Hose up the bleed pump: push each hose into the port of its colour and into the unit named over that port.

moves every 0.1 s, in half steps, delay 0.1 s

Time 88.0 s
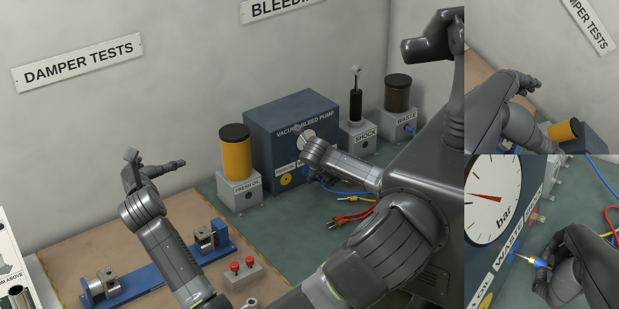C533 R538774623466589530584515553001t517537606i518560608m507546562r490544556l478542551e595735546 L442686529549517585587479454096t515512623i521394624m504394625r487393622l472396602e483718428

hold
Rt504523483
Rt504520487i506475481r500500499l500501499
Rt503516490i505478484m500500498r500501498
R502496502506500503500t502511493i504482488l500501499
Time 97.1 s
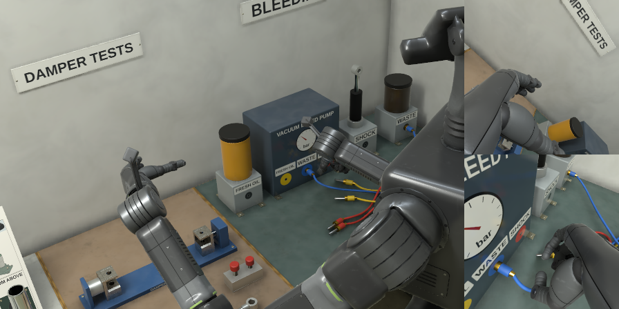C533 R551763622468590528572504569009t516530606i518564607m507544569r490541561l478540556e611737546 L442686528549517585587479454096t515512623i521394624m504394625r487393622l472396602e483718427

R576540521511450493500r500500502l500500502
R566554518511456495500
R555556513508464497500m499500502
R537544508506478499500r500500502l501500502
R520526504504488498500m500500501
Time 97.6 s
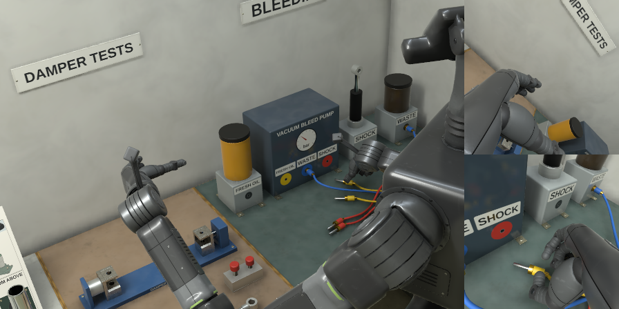C533 R565775626463590523546496589010t517529606i518564607m506543574r490541564l478540558e635734544 L442686529549517585587479454096t515512623i521394624m504394625r487393622l472396602e483718428

hold
Rr500499501
Rl500499501
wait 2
R498502498
R496508500
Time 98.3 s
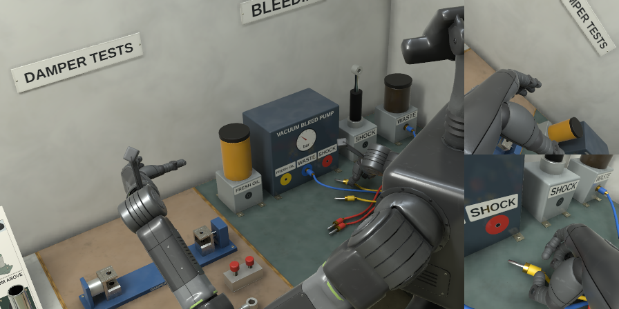C533 R566777626463590523544495590010t517529606i518564607m506543574r490540566l478539560e636734544 L442686529549517585587479454096t515512623i521394624m504394625r487393622l472396602e483718428

R494516499500502500500
R494522499
R496526500500502500500
R498524500
R500514500
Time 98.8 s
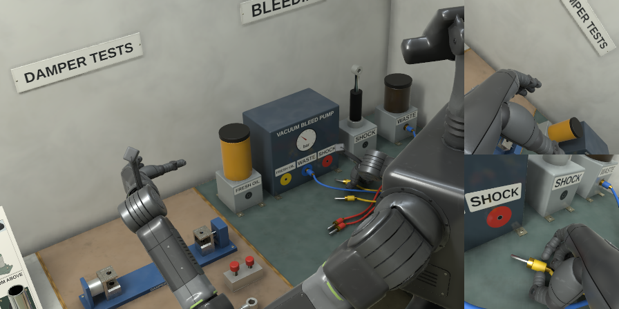C533 R565782626463590524545495589010t517529606i518564607m506543574r490540566l478539560e634735543 L442686529549517585587479454096t515512623i521394624m504394625r487393622l472396602e483718428

R500508498
Re502498504
hold
Ri500500501
Rt500499501
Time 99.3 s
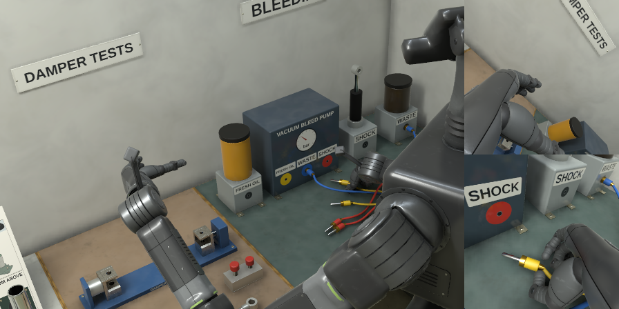C533 R565783626463590524545495589009t517530605i518564607m506543574r490540566l478539560e633735543 L442686529549517585587479454096t515512623i521394624m504394625r487393622l472396602e483718428

hold
hold
Rt500498502
hold
hold
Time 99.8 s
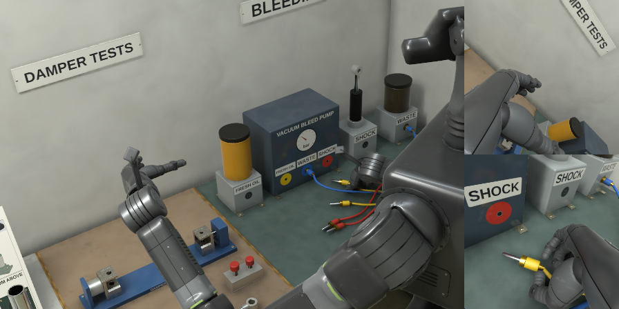C533 R565783626463590524545495589009t517530606i518564608m506543574r490540566l478539560e633735543 L442686529549517585587479454096t515512623i521394624m504394625r487393622l472396602e483718428

hold
hold
Rt500498502
hold
hold
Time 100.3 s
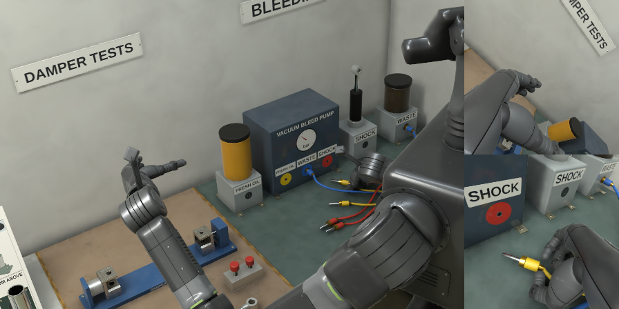C533 R565783626463590524545495589009t517530606i518564608m506543574r490540566l478539560e633735543 L442686529549517585587479454096t515512623i521394624m504394625r487393622l472396602e483718428

hold
R494502499t500497502
R488502499
R482504498500498500500
R482504498
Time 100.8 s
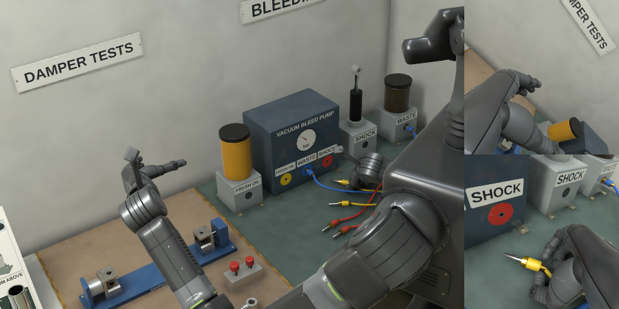C533 R563783626463590524545495589010t517529607i518564608m506543574r490540566l478539560e632735544 L442686529549517585587479454096t515512623i521394624m504394625r487393622l472396602e483718428

R488504499
hold
Rt500497501
hold
hold
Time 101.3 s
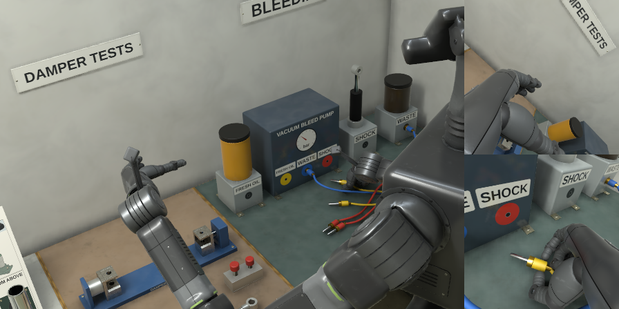C533 R562783627463590523544495589010t517529606i518564608m506543574r490540566l478539560e631736544 L442686529549517585587479454096t515512623i521394624m504394625r487393622l472396602e483718428

hold
hold
hold
hold
hold
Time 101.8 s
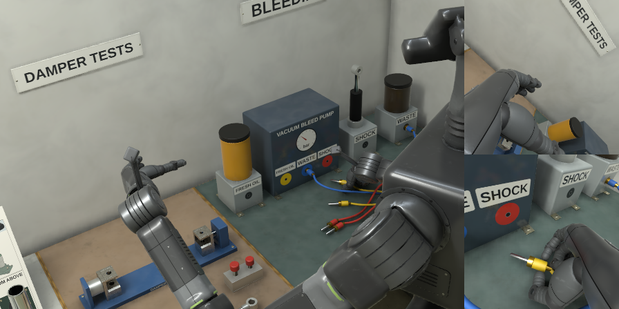C533 R562783627463590523544495589010t517529606i518564608m506543574r490540566l478539560e631736544 L442686529549517585587479454096t515512623i521394624m504394625r487393622l472396602e483718428

hold
hold
hold
hold
Rt501498502
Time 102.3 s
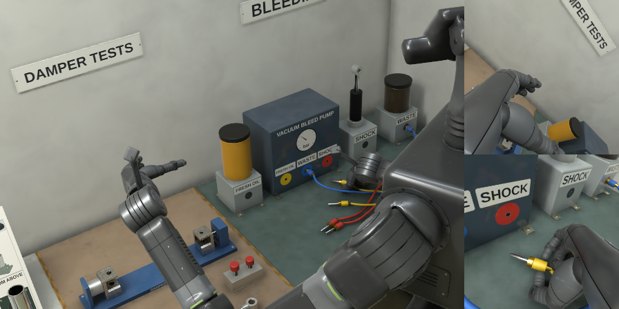C533 R562783627463590523544495589010t517529606i518564608m506543574r490540566l478539560e631736544 L442686529549517585587479454096t515512623i521394624m504394625r487393622l472396602e483718428

hold
hold
Rt500498502
hold
hold
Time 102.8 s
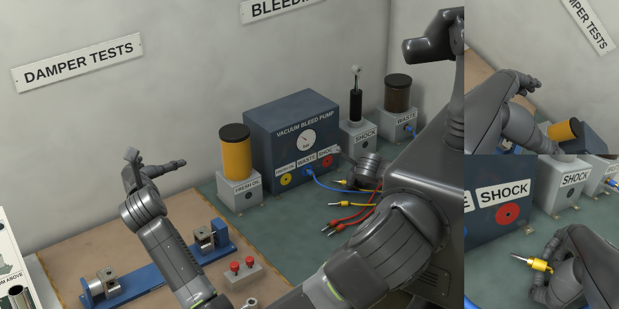C533 R562783626463590523544495589010t518529607i518564608m506543574r490540566l478539560e631736544 L442686528549517585587479454096t515512623i521394624m504394625r487393622l472396602e483718428

Rt500498501
Rt499498501
hold
Rt500504500i501495500
Rt500504500
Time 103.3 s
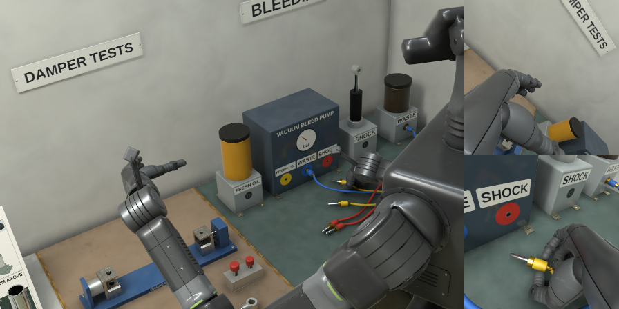C533 R562783626463590523544495589009t518530607i518563608m506543574r490540566l478539560e631736544 L442686528549517585587479454096t515512623i521394624m504394625r487393622l472396602e483718428

Rt500504500i501494500
Ri500494500
Rt500504498i501494497m500500499l501500499
Rt501516491i503484489m500500497r500500498l501501498
Rt503526483i506477480r500500497l501501497
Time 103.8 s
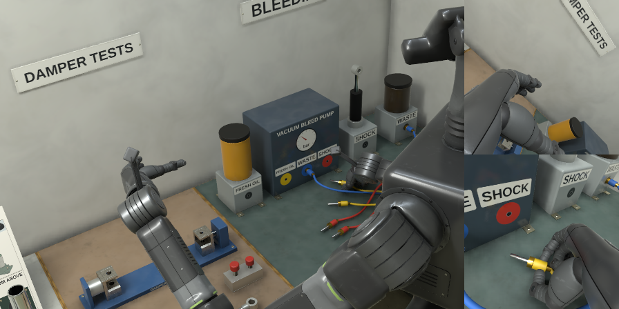C533 R562783626463590523544495589003t518533605i519558608m506544573r490540565l479539559e631736544 L442686528549517585587479454096t515512623i521394624m504394625r487393622l472396602e483718428

Rt504527482i506476479m500500497
R500496500t504528481i506474479m500500497r500500497l501500497
R500488498i506474480m500500497r500500497
R498464498t502524485i505476483m500500497l500500498
R499430494t502520488i505479486m500500497r500501497l500500498
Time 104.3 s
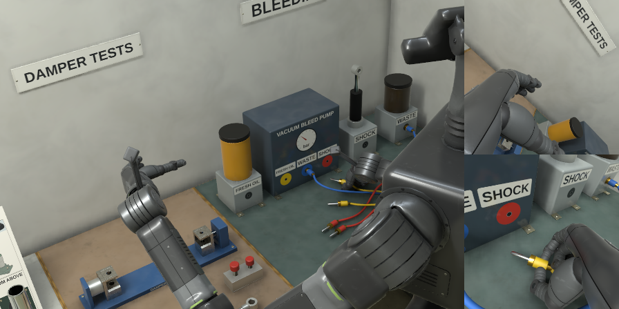C533 R562781626463590523545495589001t519535605i519558607m507544568r490540561l479539555e631736544 L442686529549517585587479454096t515512623i521394624m504394625r487393622l472396602e483718428

R495396489t501516491i504482489m500500497l500500498e512488518
R490376481500502500500t501512494i503486492m500500497r500501497l500501498e505488523
R481366470500508502500t501515492i504483490m500500497r500501497l500501498e485492524
R471368456498516502500t502518489i505480487e455500521
R459378439498524502500t502522486i505478484m500501498r500501498l500501499e426508515
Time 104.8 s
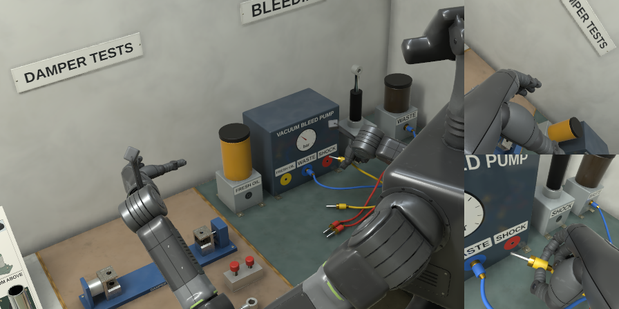C533 R559754621463590525549496587002t518534606i518558608m507544564r490542557l478541552e630734548 L442686529549517585587479454096t515512623i521394624m504394625r487393622l472396602e483718428

R445396423498530502500t503524484i506476481r500501499l500501499e398512508
R430434409498534502500t504526482i507474479m500501499e384514492
R417482405498536502500t504527481i507473478e375518465
R413534417498536502500e384520442
R419578440500536504500e405518436
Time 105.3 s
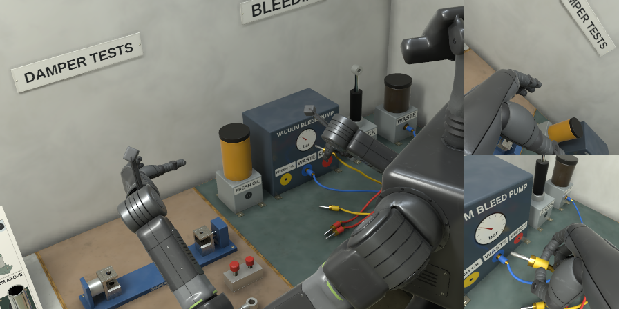C533 R542743602470590532571498571001t518535605i518558608m507545562r490543556l478542551e604738543 L442686529549517585587479454096t515512623i521394624m504394625r487393622l472396602e483718428

R433608470500534504500e428510447
R448624496500530502500t503523485i506475481r500501499e444502461
R457616521500524502500t503521486i505476483e446492483
R461592542500516502500t504524483i506475480
R468556549500510502500t505527481i507473477r499500500
